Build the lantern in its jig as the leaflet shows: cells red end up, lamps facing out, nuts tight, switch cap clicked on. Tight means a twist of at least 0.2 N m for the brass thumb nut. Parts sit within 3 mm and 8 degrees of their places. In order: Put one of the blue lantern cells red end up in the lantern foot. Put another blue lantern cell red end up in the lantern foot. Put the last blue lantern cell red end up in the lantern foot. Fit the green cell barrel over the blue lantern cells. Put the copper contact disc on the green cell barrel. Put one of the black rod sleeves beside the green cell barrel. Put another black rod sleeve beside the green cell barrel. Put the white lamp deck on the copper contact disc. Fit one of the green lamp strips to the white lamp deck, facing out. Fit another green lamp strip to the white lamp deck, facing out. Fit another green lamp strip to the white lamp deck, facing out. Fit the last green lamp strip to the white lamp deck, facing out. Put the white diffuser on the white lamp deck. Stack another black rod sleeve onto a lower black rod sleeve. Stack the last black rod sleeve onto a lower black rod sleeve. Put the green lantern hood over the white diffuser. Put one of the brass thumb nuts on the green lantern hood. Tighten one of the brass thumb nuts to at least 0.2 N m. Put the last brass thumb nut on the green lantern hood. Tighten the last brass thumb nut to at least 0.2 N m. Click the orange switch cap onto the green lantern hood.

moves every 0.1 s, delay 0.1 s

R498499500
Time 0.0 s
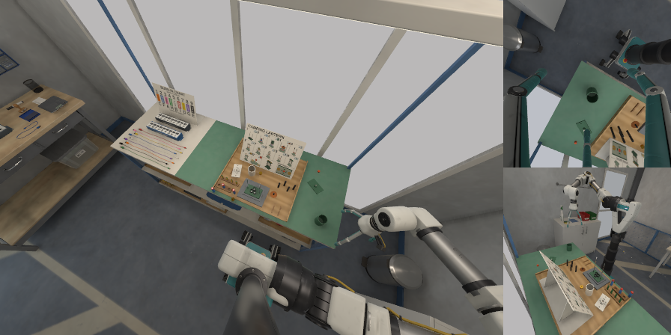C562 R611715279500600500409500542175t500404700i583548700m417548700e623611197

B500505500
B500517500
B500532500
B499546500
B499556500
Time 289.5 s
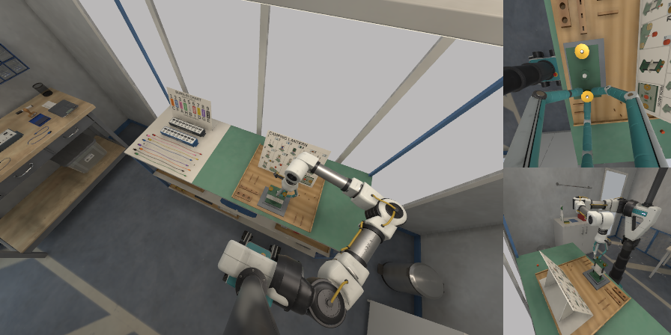C562 R541733332500600500598500519019t500484698i514508699m486509699e615658285

R498499499500572499500
R498499499500572500500
R498499499500571500500i486495495m513490494
R499499500500571500500e501501498
R498499500500572500500
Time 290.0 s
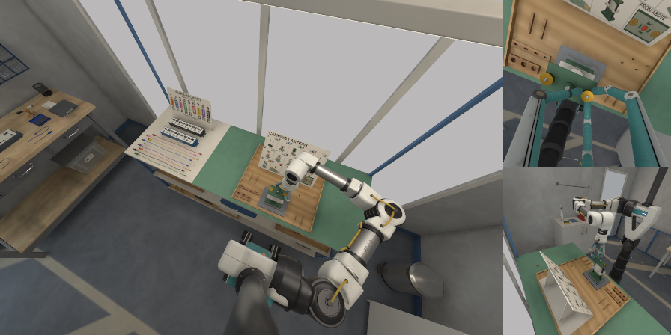C562 R540733332500600500574500433019t500484698i514508699m486509699e615660285

R498499500500572500500t500505499i490498497m508493497
R498499499500572500500t500506498i488497496m510492496
R499499499500572499500t500507498i486496496m512491495
R498499500500572499500t500509497i485495495
R498499500500572499500m513491494e501501499
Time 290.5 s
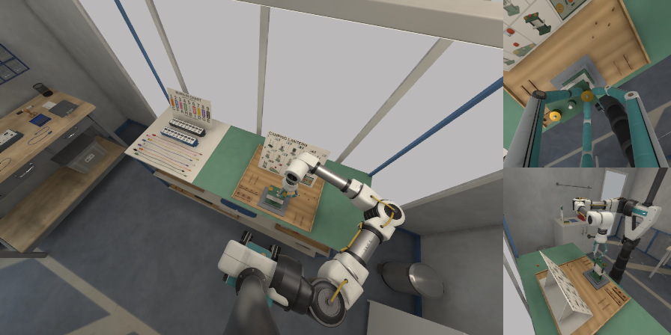C562 R541733332500600500480500402020t500484699i514508699m486508699e615661285

R498499500500572500500m513491495
R499499499500572500500
R498499499500572500500
R498499500500572500500
R498499500500572500500
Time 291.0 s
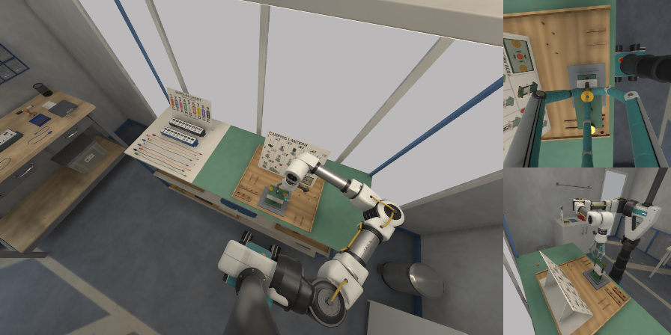C562 R541733332500600500405500467020t500484698i514508699m486508699e615662285

R498499500500568500500e501503498
R499499499500549500500
Ri485496496
Rt500505499i489499497m509493497
hold
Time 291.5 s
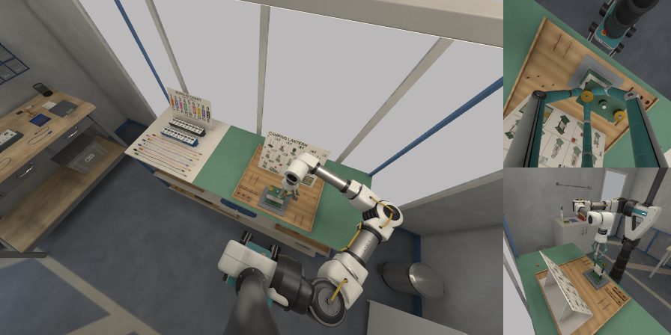C562 R541733332500600500408499539020t500484698i514508699m486508699e615663285

R498499500
Ri490498497m510494496
hold
Rt500504499i493498498m508496497
Rt500502499i497499499m503498499
Rt500499500i500501500m499500500
Rt500499500i501501500m499501500
Rt500498500i501501500m498501500
Rt500498500i502502500m498501500
Rt500497500i502502500m497501500
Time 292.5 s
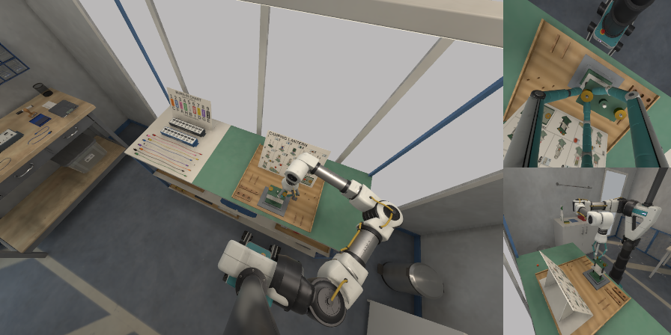C562 R541733332500600500408499539025t500481699i516510699m483509699e615663285

Rt500498500i502502500m498501500
R499499499500497500500i502501500m498501500
R499498499500477500500t500499500i502500500m499501500
R499498499500455500500
R498498500500438499500
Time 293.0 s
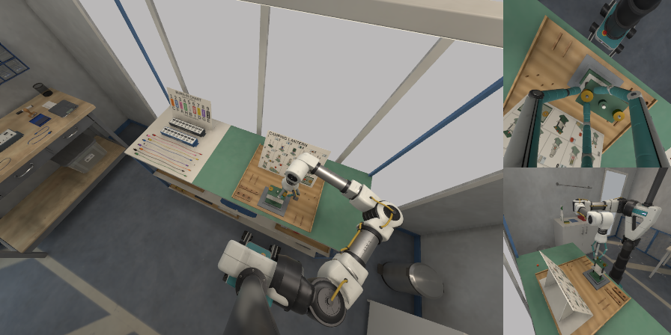C562 R541733332499600500401499510032t500478699i519511699m481511699e616663285

R498498500500431499500
R498498500500429500500
R499497499500428500500e502495498
R499498499500428500500
R499498499500428500500
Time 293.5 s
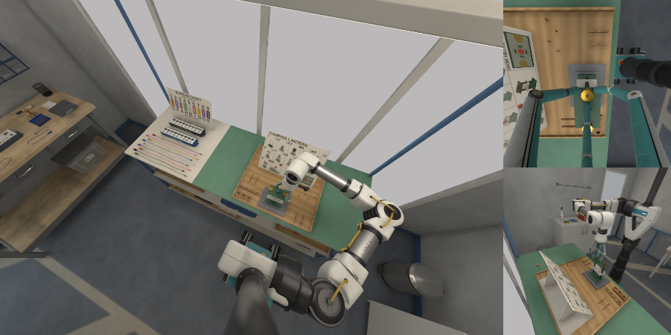C562 R541732332500600500431500427032t500478699i519511699m481511699e615661285

R498499500500428500500
R498499500500429500500
R498499500500429500500
R498499499500428500500e503494498
R498499499500428500500
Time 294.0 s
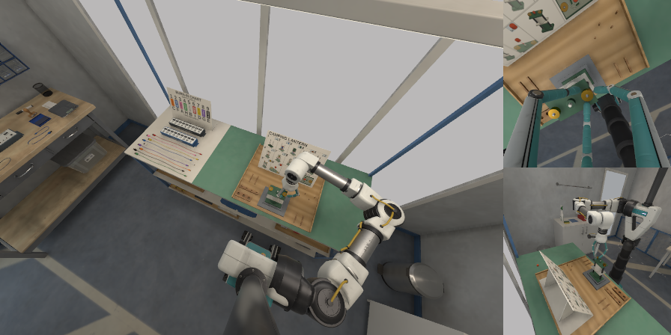C562 R541732332500600499527499404032t500478699i519511699m481511699e615660286

R498499499500428501500
R498499500500428501500
R499499500500428501500
R499499499501428500500
R499499499501429500500
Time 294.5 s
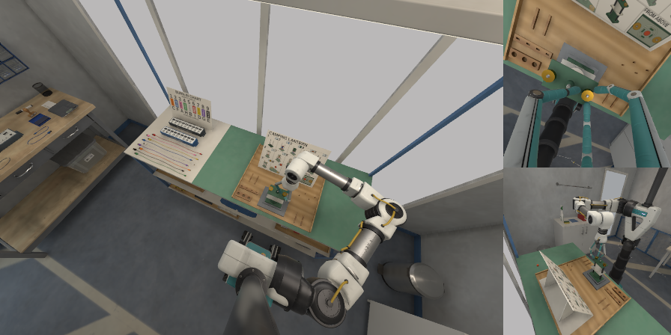C562 R541732332500600499597500475032t500478699i519511699m481511699e615658285

R498499499501429500500
R498499499500429500500e502495498
R498499499500428500500
R499499499500428500500
R499500499500428500500
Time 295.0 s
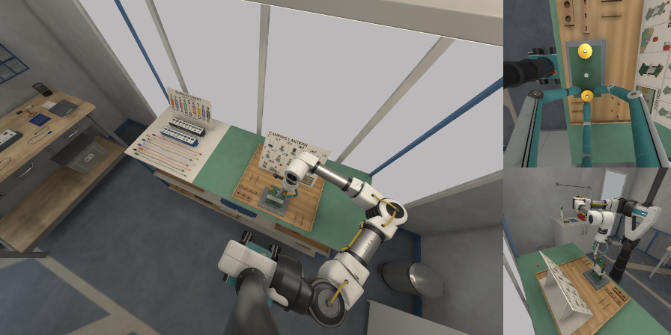C562 R541732332500600500571500570032t500478699i519511699m481511699e615657285

R499500500500428500500
R498500500500428500500
R498500500500428500500
R498501499500428500500
R499501499500432500500
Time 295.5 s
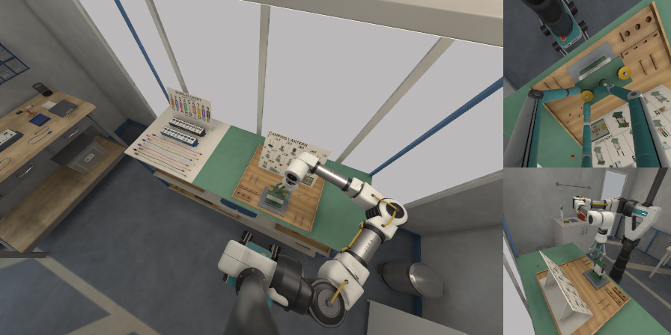C562 R541733332500600500476500597032t500478699i519511699m481511699e616657285

R499500499500452500500
R499499500500474500500
hold
hold
hold
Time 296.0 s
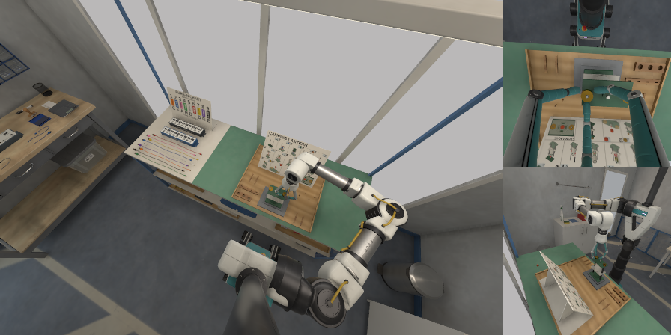C562 R541733332500600500438500578032t500478699i519511699m481511699e616658285

Rt500501500i498499500m502499500
Rt500504500i496497500m504498500
Rm504498500
Rt500504500i496497500m504498500
Rt500504500i496498500m504498500
Ri499500500m501500500
Rt500501500i496498499m504498499
Rt500505498i491495496m510495496
Rt500509496i486491494m515492494
Rt500510496
Rt500509497
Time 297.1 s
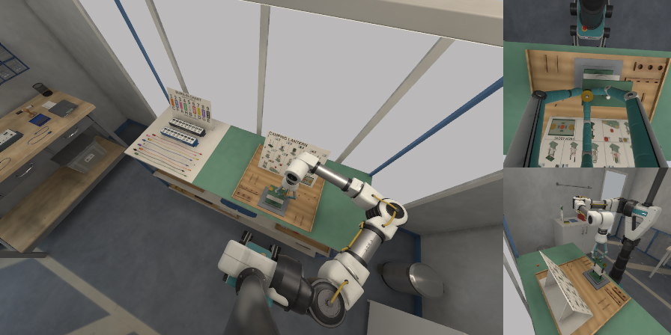C562 R541733332500600500438500578020t500484698i514508699m485508699e615658285

hold
R498499499
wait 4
R497498499
hold
hold
hold
R498499499500523499500e501498499
R498499499500546499500
R498499499500564500500
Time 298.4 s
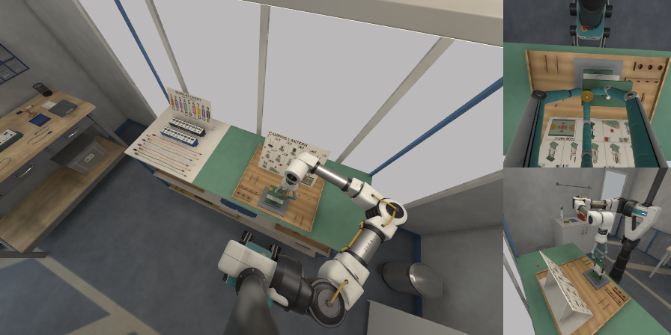C562 R540733332500600500448500585020t500484698i514507699m486508699e615657286

R498499499500569500500
R498499499500571500500
R498499500500572500500e502500498
R498499500500572499500
R498499500500572499500
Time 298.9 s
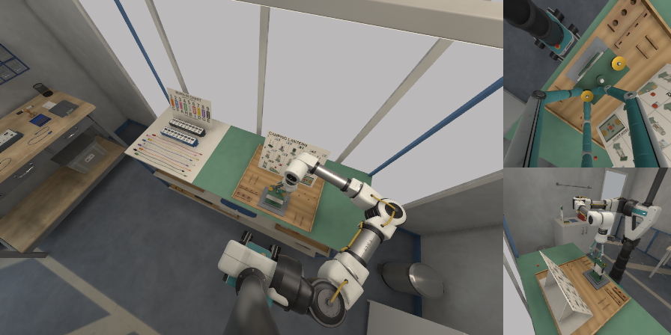C562 R540733332500600500543500590020t500484698i514507699m486508699e615658286

R498499499500572500500i486493495
R498499500500572500500
R498499499500572500500
R498499500500572499500
R498499500500572499500
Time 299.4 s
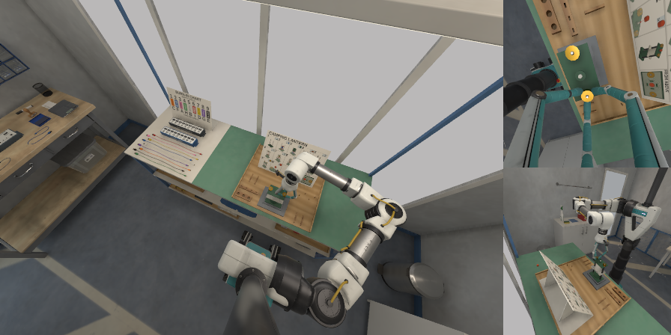C562 R540733332500600500600500509020t500484698i514508699m486509699e615659286

R498499500500572500500e501501498
R498499500500572500500
R498499500500572500500
R498499500500571500500
R498499500500571499500i485494495m512491495
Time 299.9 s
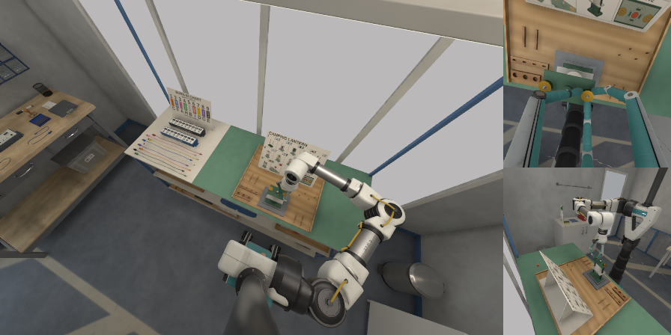C562 R540733332500600500558500419020t500484698i514508699m486509699e615660286

R498499499500572499500
R498499499500572499500
R498499500500572500500e501501498
R498499500500572500500
R498499500500572500500
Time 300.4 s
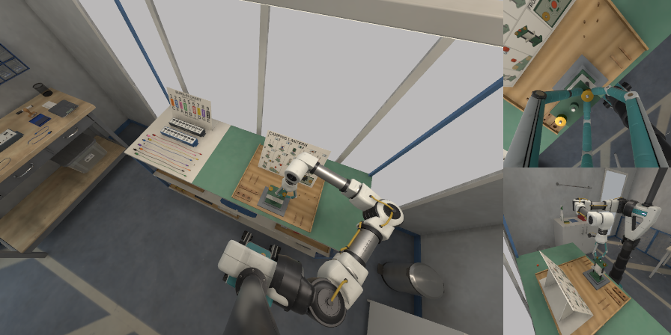C562 R540733332500600500460500408020t500484698i514508699m486508699e615661285

R498499499500572500500
R498499499500572500500
R498499499500572500500
R498499500500572500500
R498499500500568500500i485493495m513493496e501503498
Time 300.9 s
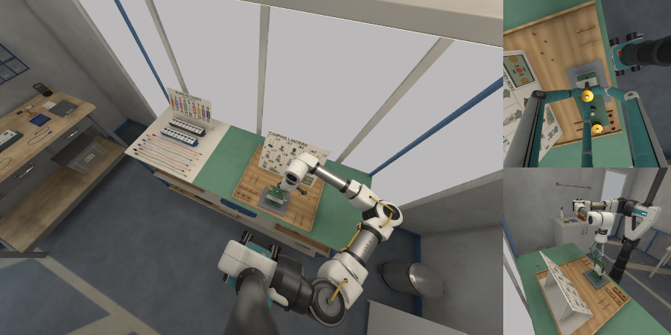C562 R540733332500600500401500487020t500484698i514508699m486507699e615663285

R498499500500549500500
hold
hold
hold
hold
